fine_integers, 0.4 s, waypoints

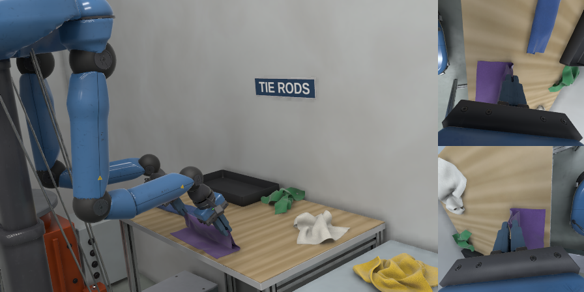R 445 -202 937, 48 -1 -88, -88 0 -48, 8. L 456 60 938, 49 -1 -87, 87 0 49, 3. Base. Camera -455 -1422 1544, 58 78 -22, 79 -61 -9
44519,-20198,93704,-19352,19468,-5052,836,45561,5989,93792,19392,19321,4968,257,0,0,0

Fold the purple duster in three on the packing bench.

42785,-20183,91995,-18714,18836,-5921,742,43816,6039,92089,18755,18691,5848,0,21,-2,0
